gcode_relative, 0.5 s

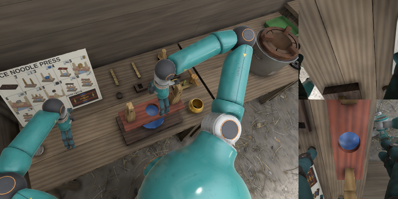R 346 -224 240, 0 0 -100, -94 34 0, 116, tips 0 -67 146, 12 66 147, -12 65 147. L 564 111 106, 0 0 -100, 80 -60 0, 126, tips 0 89 137, 12 -88 138, -12 -88 138. Base. Camera 156 127 1020, 25 -38 -89, -73 -68 9

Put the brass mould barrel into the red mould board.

T1 G91 G1 X-47.4 Y-101.7 Z43.8 A-1.9 B8.3 C-16.4 S116.1
